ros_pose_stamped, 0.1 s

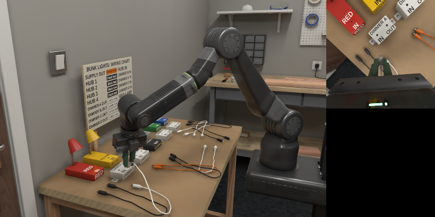R 562 357 100, 17 -13 -98, -63 -78 -1, 12. Base. Camera 81 1183 567, 37 -89 -27, -92 -38 -1
pose: {position: {x: 0.5616, y: 0.3574, z: 0.0997}, orientation: {x: 0.938, y: -0.332, z: 0.100, w: 0.033}}
gripper: {position: 0.0124}
base: {forward: 0.0000, left: 0.0000, turn_left: 0.000}

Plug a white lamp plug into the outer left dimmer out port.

pose: {position: {x: 0.5744, y: 0.3385, z: 0.1036}, orientation: {x: 0.904, y: -0.427, z: 0.034, w: 0.013}}
gripper: {position: 0.0001}
base: {forward: 0.0001, left: -0.0002, turn_left: 0.000}
